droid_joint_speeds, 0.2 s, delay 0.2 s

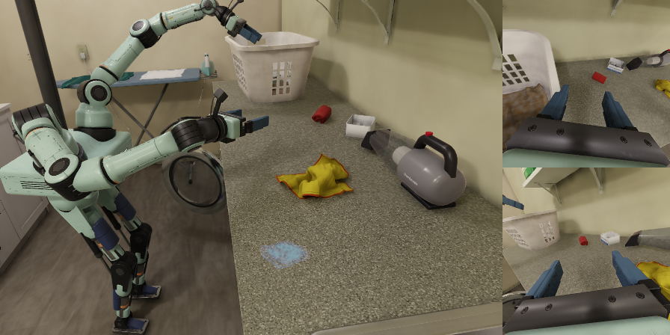R joints 51 84 104 74 130 -41 -55, 620 -176 1064, 62 78 -9, 78 -62 0, 92. L joints 45 34 67 56 137 -47 -13, 617 360 1219, 82 -14 -55, -18 -98 -2, 62. Torso joints 336. Camera 684 -1042 1365, -7 88 -47, 100 6 -4

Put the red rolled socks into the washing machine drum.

[0.00, 0.00, 0.00, 0.00, 0.00, 0.00, 0.00, 0.02, -0.01, 0.07, 0.05, -0.29, 0.04, -0.27, -0.24, 0.34, 0.000]
